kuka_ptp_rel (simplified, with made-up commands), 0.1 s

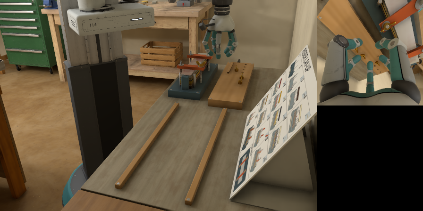R joints -50 34 108 0 38 -86, 389 394 128, 0 0 -100, -72 70 0, 58, tips 0 -43 146, 33 -10 146, 20 27 146, -20 27 146, -33 -11 146. Torso joints 815. Camera 1382 -328 491, -82 37 -44, 43 90 -5

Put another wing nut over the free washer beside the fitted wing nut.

PTP_REL {A1 0.08, A2 2.42, A3 -2.76, A4 0.12, A5 0.52, A6 -11.52}
GRIP(55.9)
SET_thumb({thumb_x 0.0, thumb_y 3.4, thumb_z 0.8})
SET_index({index_x -1.9, index_y 0.6, index_z 0.5})
SET_middle({middle_x -1.0, middle_y -1.2, middle_z 0.5})
SET_ring({ring_x 1.0, ring_y -1.2, ring_z 0.5})
SET_little({little_x 2.8, little_y 1.6, little_z 0.5})
